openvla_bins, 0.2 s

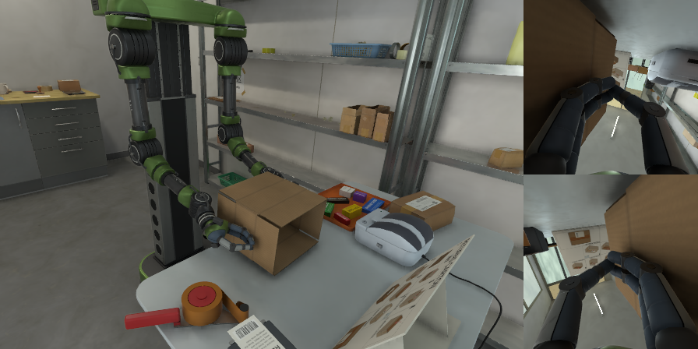R -41 222 919, 90 37 -22, 38 -42 82, 0, tips 0 -4 145, 12 5 146, -12 5 146. L 180 137 1143, 42 56 -72, 88 -6 47, 0, tips 0 6 144, 12 -2 146, -12 -2 146. Base. Camera 666, 4 -92 -39

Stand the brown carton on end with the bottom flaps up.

128 123 125 137 125 138 0 128 128 128 128 128 128 128 128 128 127 122 125 137 124 137 0 128 128 128 128 128 128 128 128 128 128 128 128
